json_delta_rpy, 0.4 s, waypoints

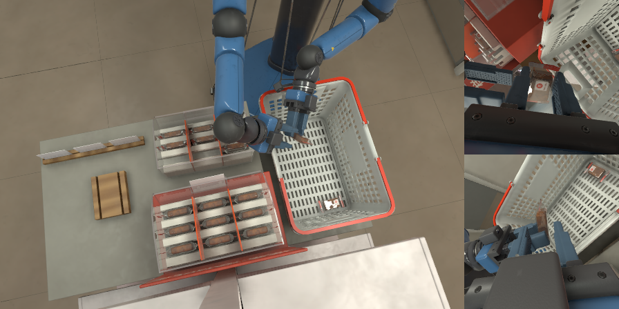R 499 201 351, -46 61 -65, 86 11 -50, 36. L 459 210 298, 89 28 -37, -46 60 -65, 35. Base. Camera 828 198 1210, -23 -13 -96, -48 88 0

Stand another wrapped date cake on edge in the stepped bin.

{"right": {"position": {"x": -15.6, "y": 24.3, "z": -23.5}, "rotation": {"roll": -1.1, "pitch": -0.1, "yaw": 0.1}}, "left": {"position": {"x": 0.1, "y": 0.2, "z": -0.3}, "grip": 0.36}, "base": {"forward": -0.1, "left": 0.0, "turn_left": 0.0}}
